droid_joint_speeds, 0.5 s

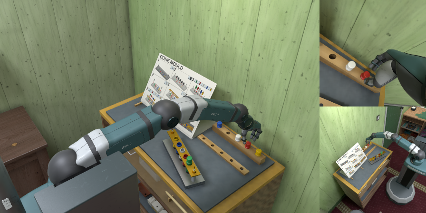R joints 97 72 45 26 0, -17 -777 952, 0 0 -100, -12 -99 0, 34, tips 15 22 125, 24 71 125, 6 72 125. Torso joints 741. Base. Camera -603 150 1918, 64 -47 -60, -60 -80 -1

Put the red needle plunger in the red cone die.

[0.00, 0.09, -0.06, -0.03, 0.00, 0.77, 0.000, 0.015, 0.000, 0.000, -0.011, 0.000, 0.000, -0.011, 0.000, 0.000, 0.000, 0.000, 0.000]
